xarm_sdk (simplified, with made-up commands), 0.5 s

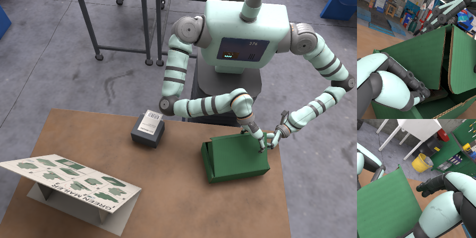R 428 58 157, 7 6 -100, 73 68 9, 81, tips 15 -12 102, 18 89 104, 3 90 105. L 394 98 90, -3 -96 -29, -100 4 -1, 0, tips 10 -38 102, 18 -36 103, 4 -43 106. Base. Camera 867 -256 1023, -52 1 -86, -5 100 4
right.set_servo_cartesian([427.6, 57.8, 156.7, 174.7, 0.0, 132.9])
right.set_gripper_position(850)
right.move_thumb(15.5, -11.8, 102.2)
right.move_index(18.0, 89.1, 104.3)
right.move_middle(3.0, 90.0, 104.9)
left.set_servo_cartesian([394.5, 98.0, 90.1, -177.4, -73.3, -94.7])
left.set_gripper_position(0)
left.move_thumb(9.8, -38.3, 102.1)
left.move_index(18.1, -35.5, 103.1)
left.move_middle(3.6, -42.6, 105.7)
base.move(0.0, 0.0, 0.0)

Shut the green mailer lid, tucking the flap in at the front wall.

right.set_servo_cartesian([429.8, 59.0, 153.1, 175.1, 0.0, 132.9])
right.move_thumb(13.7, -5.0, 103.4)
right.move_index(18.3, 89.0, 104.3)
right.move_middle(2.9, 89.9, 105.8)
left.set_servo_cartesian([394.8, 98.1, 87.2, -181.1, -74.1, -91.0])
left.move_thumb(13.4, -47.3, 99.6)
left.move_index(16.7, -33.6, 101.9)
left.move_middle(3.5, -37.8, 102.9)
